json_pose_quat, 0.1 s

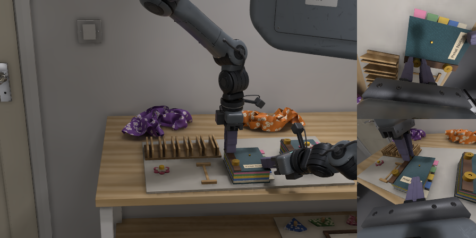R 359 245 68, 40 82 -41, 90 -44 0, 0. L 397 373 73, 0 0 -100, -82 -57 0, 20. Base. Camera -919 -149 731, 82 43 -38, 47 -88 1
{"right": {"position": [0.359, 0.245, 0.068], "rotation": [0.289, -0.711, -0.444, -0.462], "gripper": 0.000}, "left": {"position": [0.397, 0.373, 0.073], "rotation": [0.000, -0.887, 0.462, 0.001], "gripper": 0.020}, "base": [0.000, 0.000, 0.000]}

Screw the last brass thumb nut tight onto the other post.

{"right": {"position": [0.358, 0.242, 0.062], "rotation": [0.285, -0.715, -0.447, -0.456]}, "left": {"position": [0.396, 0.372, 0.073], "rotation": [-0.003, -0.755, 0.656, 0.003], "gripper": 0.031}}
